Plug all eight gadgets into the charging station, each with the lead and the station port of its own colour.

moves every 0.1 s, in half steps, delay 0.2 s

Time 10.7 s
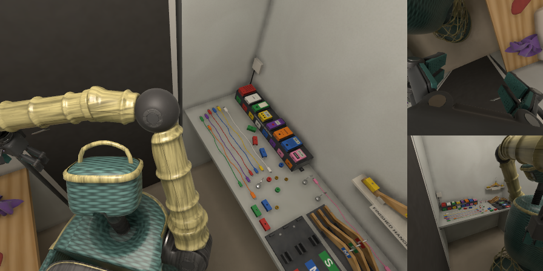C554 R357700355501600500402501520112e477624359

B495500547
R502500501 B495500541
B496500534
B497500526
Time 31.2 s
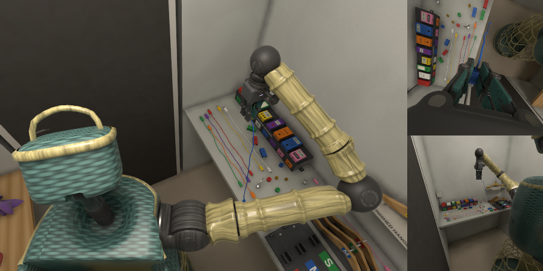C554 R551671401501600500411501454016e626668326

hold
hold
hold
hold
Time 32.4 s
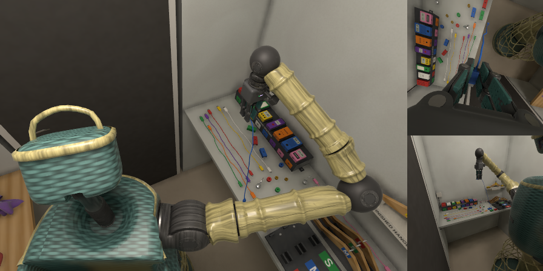C554 R551671401500600500411500454016e627668325

hold
hold
hold
hold
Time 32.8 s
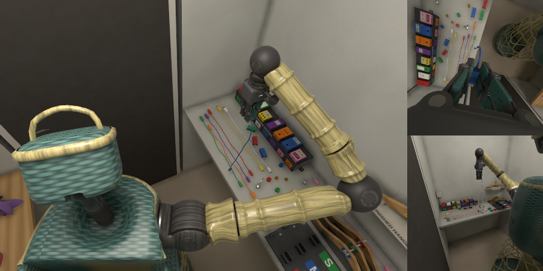C554 R551671401500600500411500454016e627668326

hold
hold
hold
hold
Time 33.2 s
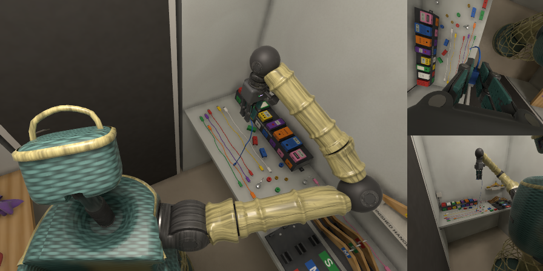C554 R551671401500600500411500454016e627668325

hold
hold
hold
hold
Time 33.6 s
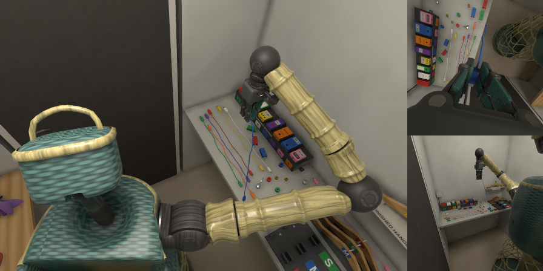C554 R551671401500600500411500454016e627668325

hold
hold
hold
hold
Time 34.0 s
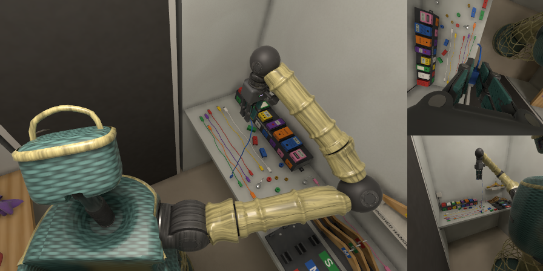C554 R551671401500600500411500454016e627668325

hold
hold
hold
hold
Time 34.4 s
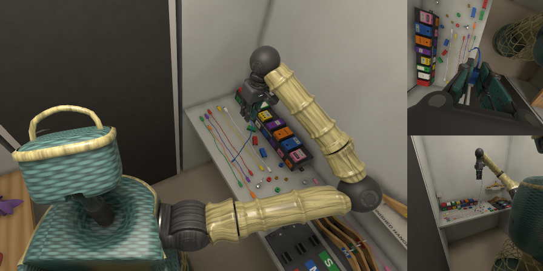C554 R551671401500600500411500454016e627668325

hold
hold
hold
hold
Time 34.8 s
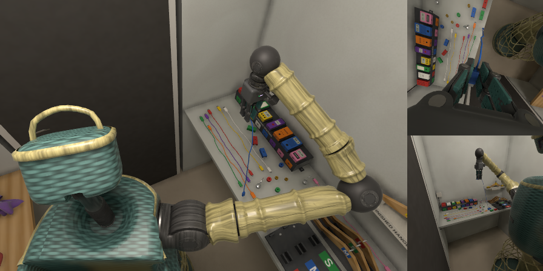C554 R551671401500600500411500454016e627668325

hold
hold
hold
hold
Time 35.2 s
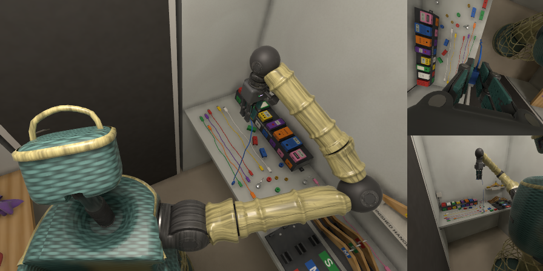C554 R551671401500600500411500454016e627668325

hold
hold
hold
hold
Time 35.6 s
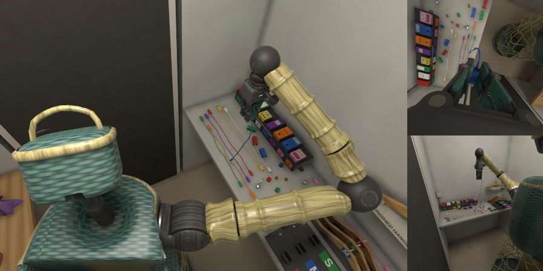C554 R551671401500600500411500454016e627668325

hold
hold
hold
hold
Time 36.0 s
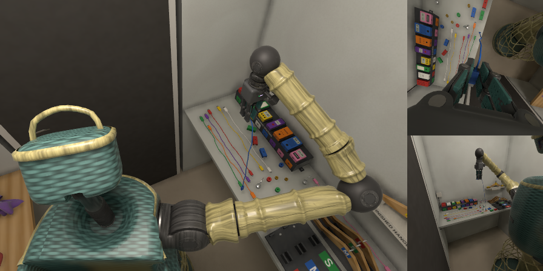C554 R551671401500600500411500454016e627668325

hold
hold
hold
hold
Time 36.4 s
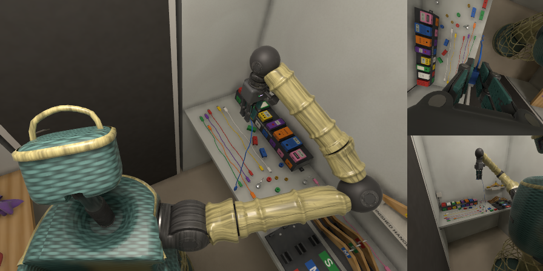C554 R551671401500600500411500454016e627668325

hold
hold
hold
hold
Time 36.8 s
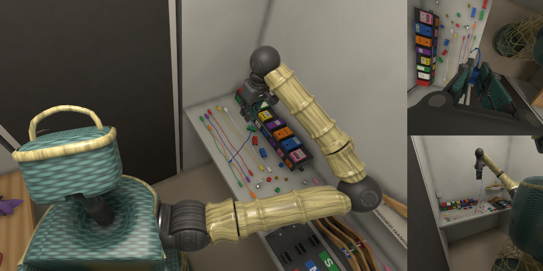C554 R551671401500600500411500454016e627668325

hold
hold
hold
hold
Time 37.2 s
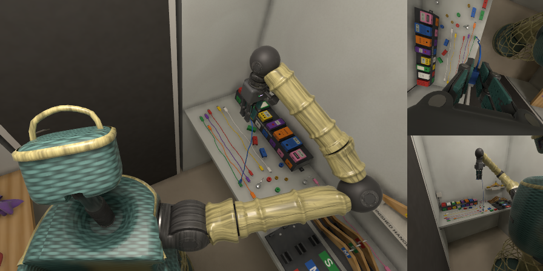C554 R551671401500600500411500454016e627668325

hold
hold
hold
hold
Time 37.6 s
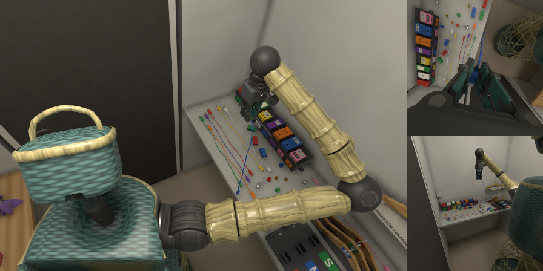C554 R551671401500600500411500454016e627668325

hold
hold
hold
hold
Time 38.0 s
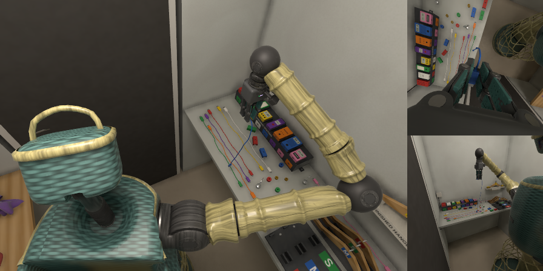C554 R551671401500600500411500454016e627668325

hold
hold
hold
hold
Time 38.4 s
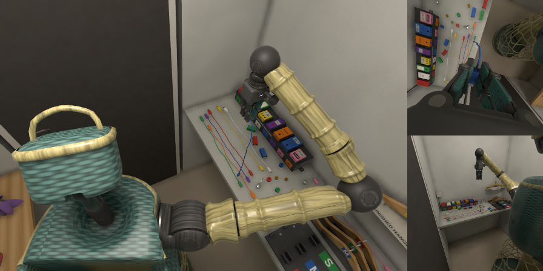C554 R551671401500600500411500454016e627668325

hold
hold
hold
hold
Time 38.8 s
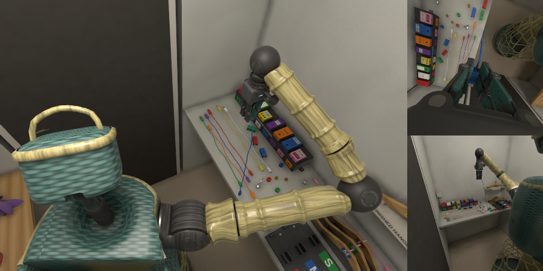C554 R551671401500600500411500454016e627668325

hold
hold
hold
hold
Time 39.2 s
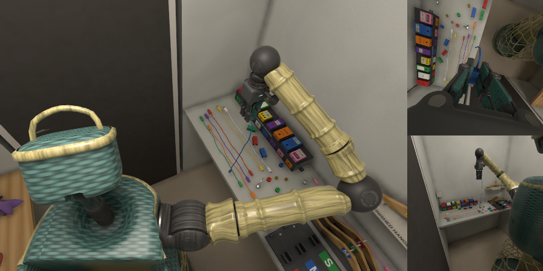C554 R551671401500600500411500454016e627668325

hold
hold
hold
hold
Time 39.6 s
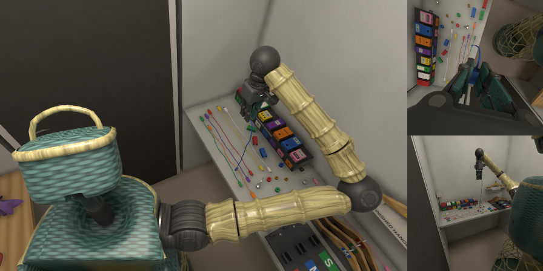C554 R551671401500600500411500454016e627668325

hold
hold
hold
hold
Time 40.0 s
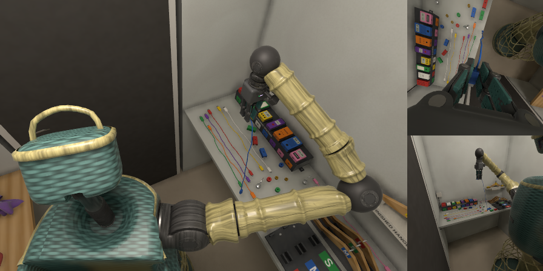C554 R551671401500600500411500454016e627668325

hold
hold
hold
hold
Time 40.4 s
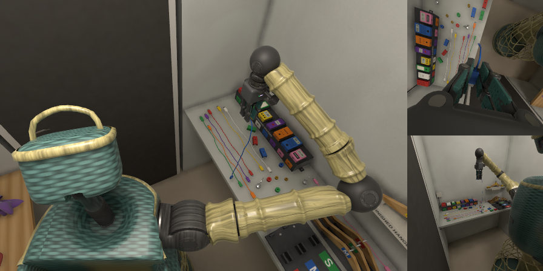C554 R551671401500600500411500454016e627668325

R496520502
R496546505e508534506
R491568516
R486580532
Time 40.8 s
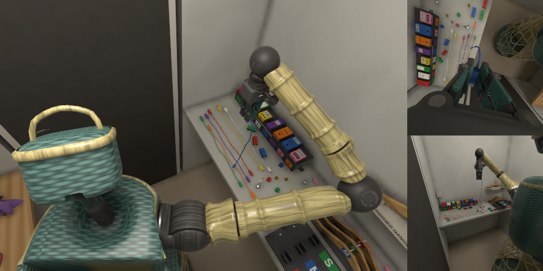C554 R551672401501600500411500454016e627669325

R470574554
R458562572
R453556581
R453556583
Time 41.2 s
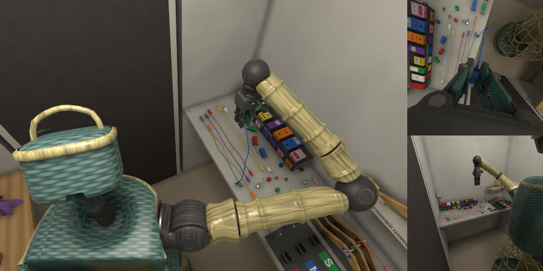C554 R548688407501600499411500454016e627673329

R457562582
R461566577
R461572574
R462574573
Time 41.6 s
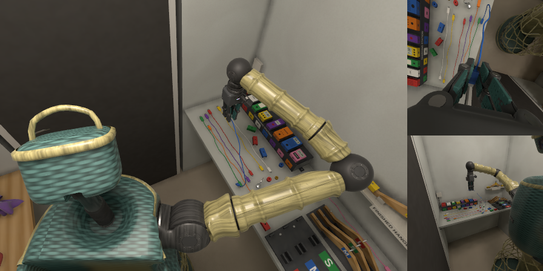C554 R538701425501600499411500454016e621662341

R463576568
R464578567
R464580567
R464580567e463500571
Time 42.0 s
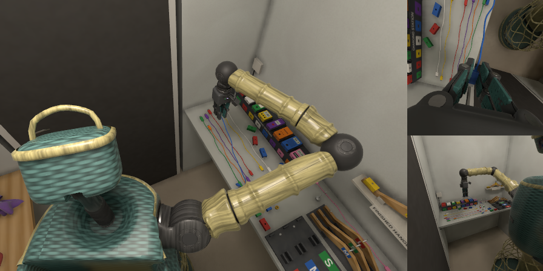C554 R531717440501600499411500454016e614655355

R464578567e462506573
R464580567e459508573
R464580567e456510573
R464580567e454514573
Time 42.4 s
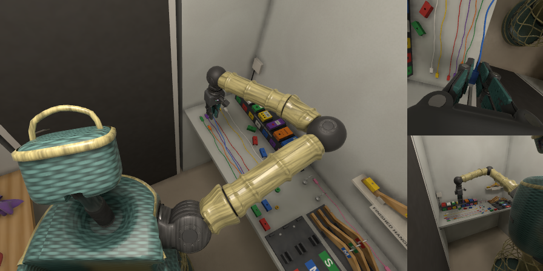C554 R523735454501600499411500454016e606654370

R464578567e452518572
R466578565e450522571
R466580565e449526569
R466580565e447532568
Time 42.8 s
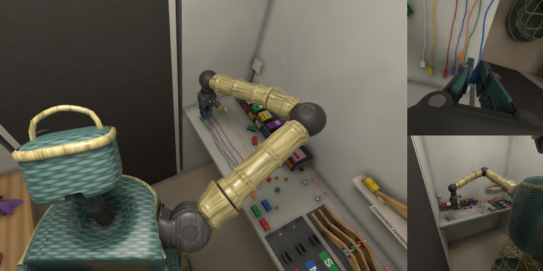C554 R516752468501600499411500454016e595657387

R466582565e447538565
R465582562e447542563
R469582558e449544557
R474578549e454540548
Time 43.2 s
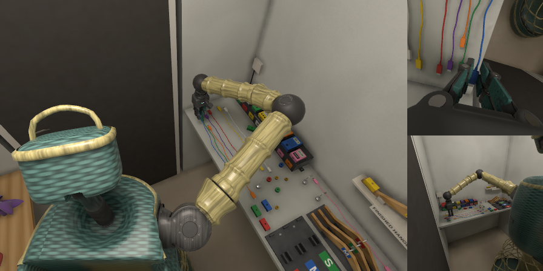C554 R509770482501600499411500454016e584664402

R485566530e470536532
R492548512
R497528503
R497512500
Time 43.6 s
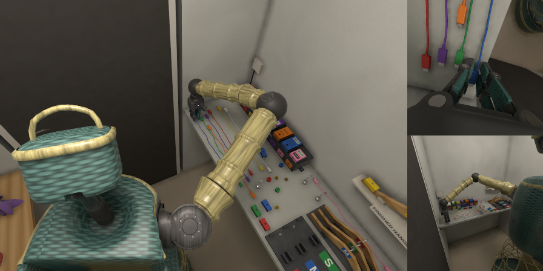C554 R504787491501600499411500454016e574673412

hold
hold
R498502499500500500517
R500498497
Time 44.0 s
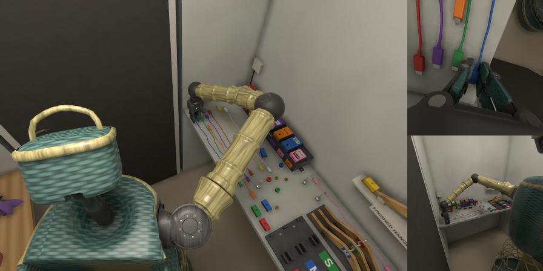C554 R504791492500600500411500454016e574675413

R500478497
R500454500500500500514
R507434504e514474483
R522430508e521478478
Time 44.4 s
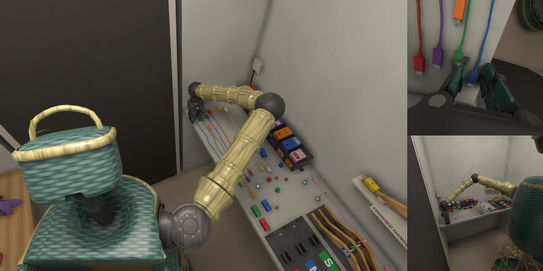C554 R504790491500600500411500454033e574674413

R551448520e528490476
R579472530497502500500e529502478
R594490538e527508481
R595498539e524514484
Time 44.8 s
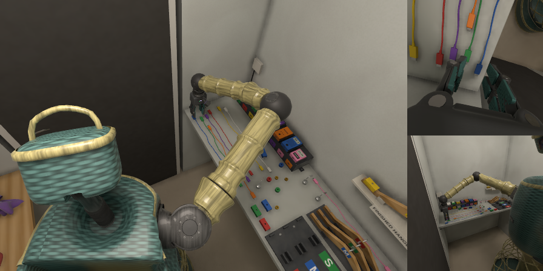C554 R509776494500600500411501454046e578669408

R594500538e523516485
R594500538e520518488
R593500539e515518492
R590506537e512522495
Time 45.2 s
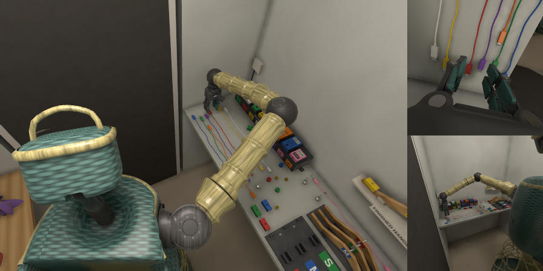C554 R529775502500600499411499455046e584672405

R579516533
R563526525
R535528514
R510520506
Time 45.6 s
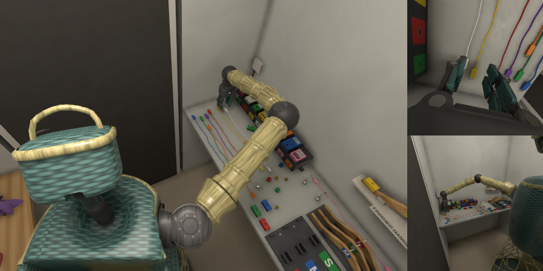C554 R549777510500600499411499455046e586677404

hold
R498502499501502498500
hold
R498500499
